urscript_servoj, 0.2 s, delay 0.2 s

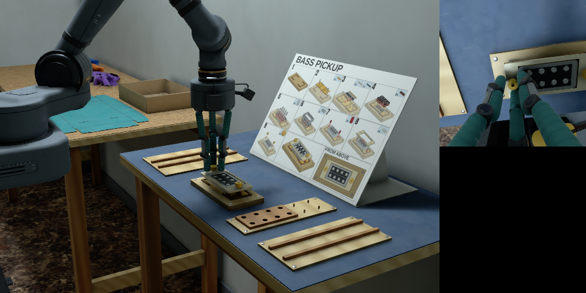R joints -33 63 27 115 -12 44 102, 479 -84 54, 0 -1 -100, 59 -81 1, 22. Torso joints 733. Base. Camera -88 -1172 493, 45 84 -31, 88 -47 -1
servoj([-0.5709, 1.1023, 0.4629, 2.0127, -0.2043, 0.7677, 1.7862])
rq_move(212)
set_torso([0.733])
set_base([0.000, 0.000, 0.0000])

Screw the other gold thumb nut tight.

servoj([-0.4605, 0.9704, 0.4223, 2.0871, -0.1848, 0.7254, 0.8583])
